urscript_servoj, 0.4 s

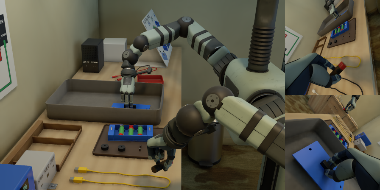R joints 136 57 38 103 37 -41 -113, 459 -245 41, 0 1 -100, 16 99 1, 7, tips 13 28 104, 20 48 105, 5 48 105, -9 34 50. L joints 152 81 58 128 68 -25 -83, 380 267 111, 0 0 -100, -64 77 0, 5, tips 13 -27 104, 13 -52 105, 5 -38 53, -8 -37 47. Torso joints 555. Base. Camera 470 987 630, -5 -91 -40, -100 5 1
servoj([2.3742, 0.9867, 0.6644, 1.8004, 0.6454, -0.7181, -1.9674]) # right
rq_move(232) # right
set_thumb([0.013, 0.028, 0.104]) # right
set_index([0.020, 0.048, 0.105]) # right
set_middle([0.005, 0.048, 0.105]) # right
set_ring([-0.009, 0.034, 0.050]) # right
servoj([2.6442, 1.4140, 1.0074, 2.2333, 1.1864, -0.4304, -1.4438]) # left
rq_move(240) # left
set_thumb([0.013, -0.027, 0.104]) # left
set_index([0.013, -0.052, 0.105]) # left
set_middle([0.005, -0.038, 0.053]) # left
set_ring([-0.008, -0.037, 0.047]) # left
set_torso([0.555])
set_base([0.000, 0.000, 0.0000])

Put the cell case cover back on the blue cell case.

servoj([2.4206, 0.9798, 0.6688, 1.7952, 0.6726, -0.7543, -1.9530]) # right
rq_move(255) # right
set_thumb([0.015, 0.041, 0.100]) # right
set_index([0.019, 0.042, 0.103]) # right
set_middle([0.005, 0.042, 0.103]) # right
set_ring([-0.009, 0.035, 0.048]) # right
rq_move(255) # left
set_thumb([0.014, -0.043, 0.098]) # left
set_index([0.015, -0.038, 0.099]) # left
set_base([0.000, 0.000, -0.0002])
